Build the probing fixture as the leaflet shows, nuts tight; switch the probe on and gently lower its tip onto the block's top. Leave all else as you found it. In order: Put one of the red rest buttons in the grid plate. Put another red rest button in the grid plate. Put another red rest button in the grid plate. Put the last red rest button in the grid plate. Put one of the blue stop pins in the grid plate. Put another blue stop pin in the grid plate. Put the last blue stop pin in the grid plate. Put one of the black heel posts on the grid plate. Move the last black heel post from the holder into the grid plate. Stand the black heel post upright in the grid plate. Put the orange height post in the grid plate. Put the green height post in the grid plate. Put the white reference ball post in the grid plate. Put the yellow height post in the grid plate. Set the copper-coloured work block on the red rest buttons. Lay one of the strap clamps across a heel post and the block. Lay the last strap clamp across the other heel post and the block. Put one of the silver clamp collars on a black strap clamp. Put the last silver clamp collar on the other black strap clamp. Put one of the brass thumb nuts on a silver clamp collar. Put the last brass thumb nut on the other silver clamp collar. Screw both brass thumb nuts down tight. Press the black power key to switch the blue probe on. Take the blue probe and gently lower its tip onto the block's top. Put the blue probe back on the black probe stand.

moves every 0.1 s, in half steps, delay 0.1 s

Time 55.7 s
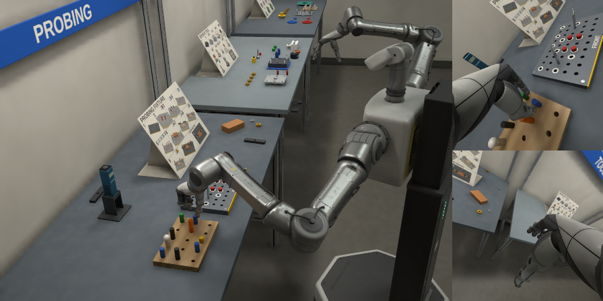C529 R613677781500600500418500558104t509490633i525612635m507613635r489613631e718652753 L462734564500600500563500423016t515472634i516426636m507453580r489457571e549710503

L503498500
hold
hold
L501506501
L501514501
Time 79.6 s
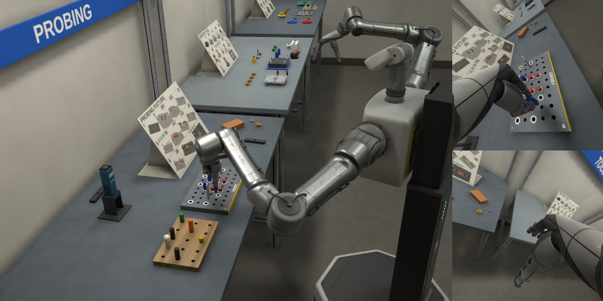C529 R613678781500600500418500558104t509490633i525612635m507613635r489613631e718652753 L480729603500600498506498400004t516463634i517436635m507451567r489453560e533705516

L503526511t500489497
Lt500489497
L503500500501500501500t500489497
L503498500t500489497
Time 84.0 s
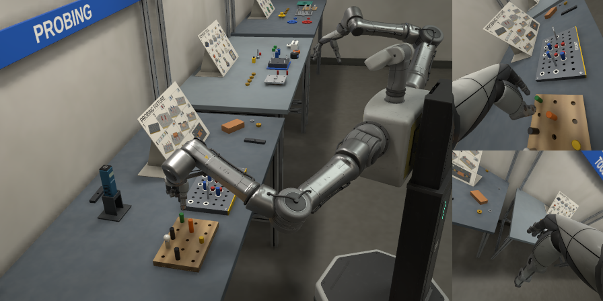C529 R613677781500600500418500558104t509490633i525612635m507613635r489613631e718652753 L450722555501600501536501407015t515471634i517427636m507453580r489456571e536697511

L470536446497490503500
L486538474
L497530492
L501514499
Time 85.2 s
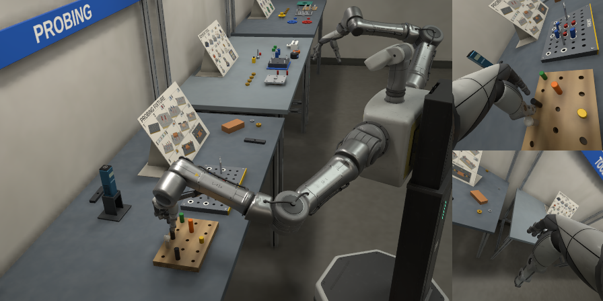C529 R613677781500600500418500558104t509490633i525612635m507613635r489613631e718652753 L445731545500600500541500409015t515471634i517427636m507453580r489456571e536700512

L501510501
L501516501
L503518500
L503514500t501496500i500504500
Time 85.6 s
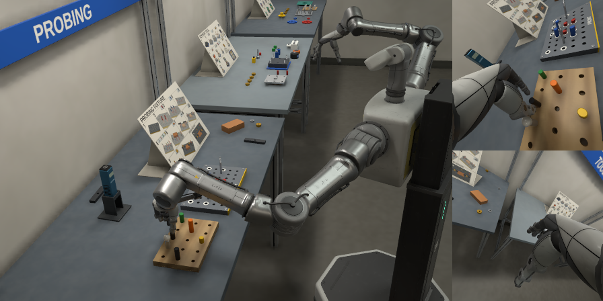C529 R613677781500600500418500558104t509490633i525612635m507613635r489613631e718652753 L444735545500600500541500409015t515471634i517427636m507453580r489456571e536702512

L503508500t501495500i500506500
Lt501495500i500506500
L503500500t501496500i500506500
Lt500496500i500505500
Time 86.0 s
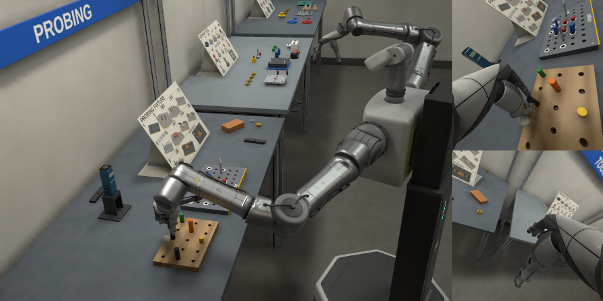C529 R613677781500600500418500558104t509490633i525612635m507613635r489613631e718652753 L444736545500600500541500409006t516466634i517433636m507453580r489456571e536703512

Lt500497499i500505499
Lt500493498i501508497m500500498r500500498
Lt501489497i502511496m500500496r500500497
Lt501489497r500500497
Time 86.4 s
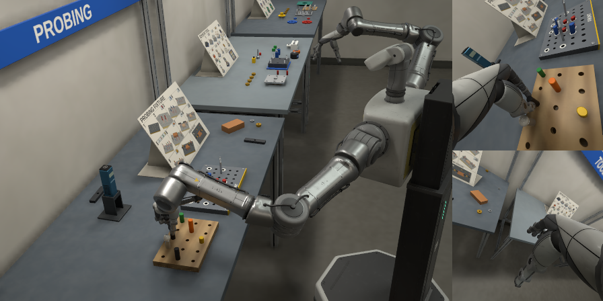C529 R613677781500600500418500558104t509490633i525612635m507613635r489613631e718652753 L444736545500600500541500409003t516464634i517437635m507453578r489456569e536703512

L503490500t501488497m500500497r500500497
L503480500t501488497m500500497r500500497
L506464505t501489497m500500497r500500497
L509448514t501489497m500500497r500500497
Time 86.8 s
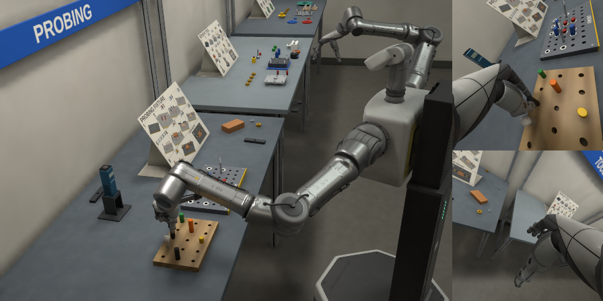C529 R613677781500600500418500558104t509490633i525612635m507613635r489613631e718652753 L445733546500600500541500409003t516463634i517437635m507453574r489456566e536701512

L519444533t501489497m500500497r500499497e504472493
L534450558t501489497m500500497r500499497
L545464576t501489497m500500497r500499497
L548478584t501489497m500500497r500499498
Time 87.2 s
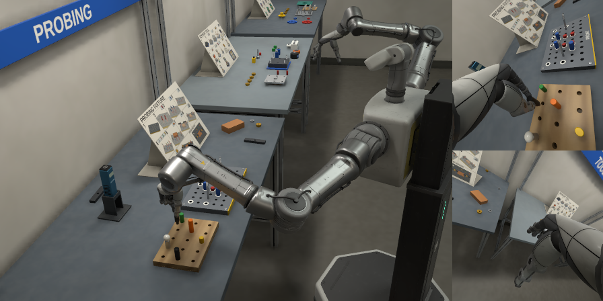C529 R613677781500600500418500558104t509490633i525612635m507613635r489613631e718652753 L451723557500600499541499409003t516463634i517437635m507453571r489455562e538697509

L548490590t501489497m500499497
L548498590t501489497r499498499
L550506588
L549512585
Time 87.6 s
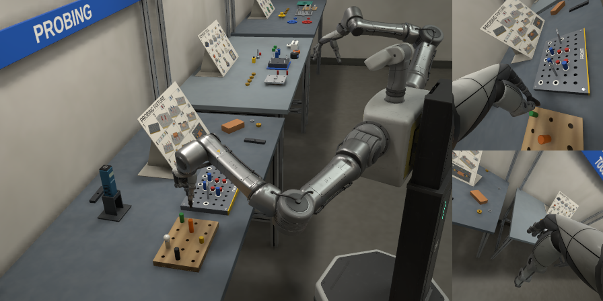C529 R613678781500600500418500558104t509490633i525612635m507613635r489613631e718652753 L461722577500600499542499409003t516463634i517437635m507452568r489453560e539698509

L545520581
L539526570
L528532550
L515534525
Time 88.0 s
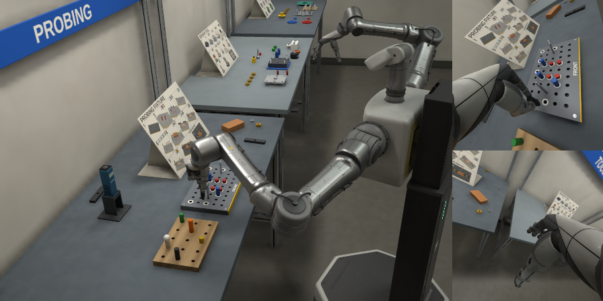C529 R613678781500600500418500558104t509490633i525612635m507613635r489613631e718652753 L469728592500600499542499409003t516463634i517437635m507452568r488453560e538702510

L506526508
hold
hold
hold
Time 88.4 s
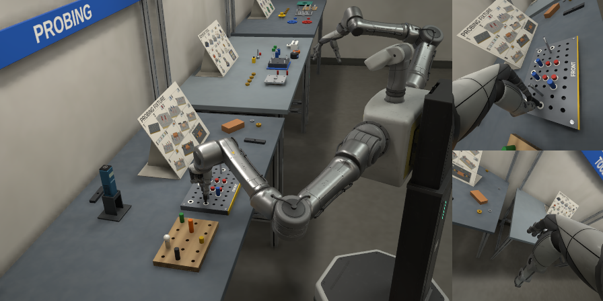C529 R613678781500600500418500558104t509490633i525612635m507613635r489613631e718652753 L470732593500600500541500409003t516463634i517437635m507452568r488453560e538704510

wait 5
L503500497
hold
hold
hold
L504498498
L507500495
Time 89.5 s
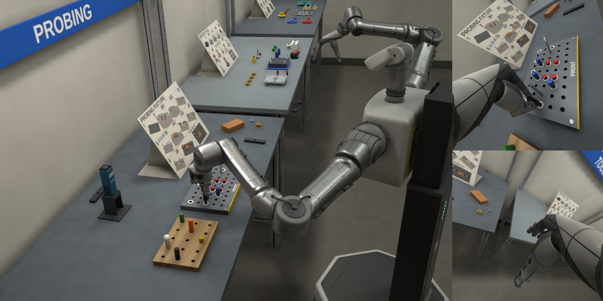C529 R613678781500600500418500558104t509490633i525612635m507613635r489613631e718652753 L470732593500600500541500409003t516463634i517437635m507452568r488453560e539704510

hold
L504502498
L503504500
L503508500
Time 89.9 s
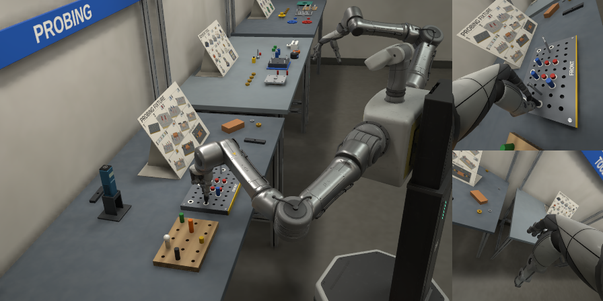C529 R613677781500600500418500558104t509490633i525612635m507613635r489613631e718652753 L470733592500600500541500409003t516463634i517437635m507452568r488453560e539705509

L501512499
L501516499t501491497i501507498
L501516499t500497499i500502499
L501510499t500502500i500499500
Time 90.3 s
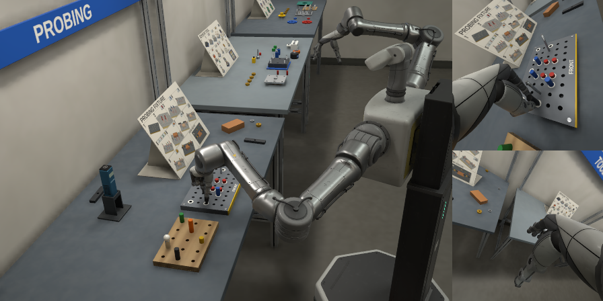C529 R613678781500600500418500558104t509490633i525612635m507613635r489613631e718652753 L470735592500600500541500409000t517458633i518441634m507452568r488453560e540706509

Lt498510502i498491502m500501505r500502505
L503500500t499509501i499492501r500501505
L503498500m500501508r500501506
Lm500500506r501501506
